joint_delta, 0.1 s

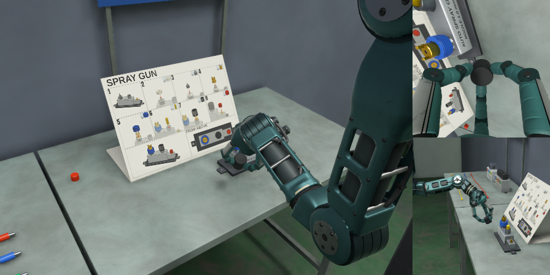R joints -7 -8 110 -35 -49 -127, 484 -6 944, 42 -1 -91, -78 51 -37, 31, tips 0 -23 152, 22 13 152, -20 12 152. Torso joints 814. Base. Camera -215 330 1498, 80 -27 -54, -29 -95 4

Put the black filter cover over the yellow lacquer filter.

R499500500498500501485t500506498i489496495m507496497 B501500457
